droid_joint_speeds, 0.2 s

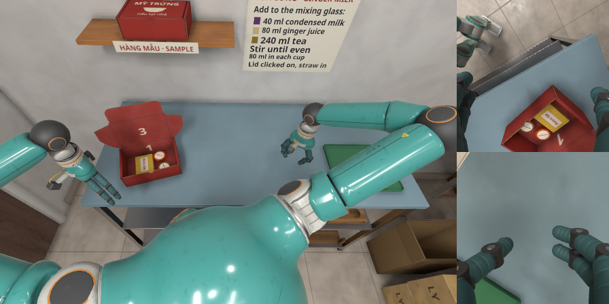R joints 56 129 -60 131 108 -56 -2, 290 -447 115, 2 1 -100, 92 39 2, 43, tips 0 -31 145, 12 30 147, -12 30 147. L joints 100 82 -63 124 106 -94 -81, 394 231 205, -1 0 -100, 84 54 -1, 126, tips 0 75 146, 12 -74 146, -12 -74 147. Torso joints 438. Base. Camera -65 12 833, 54 -26 -80, -41 -91 2

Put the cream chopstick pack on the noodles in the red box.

[-0.09, 0.44, -0.61, -0.25, 0.31, 0.39, -0.39, 0.66, 0.000, 0.000, 0.000, 0.000, 0.000, 0.000, 0.000, 0.000, 0.000, 0.00, 0.00, 0.00, 0.00, 0.00, 0.00, 0.00, 0.00, 0.000, 0.000, 0.000, 0.000, 0.000, 0.000, 0.000, 0.000, 0.000, 0.000, 0.000, 0.000, 0.00]
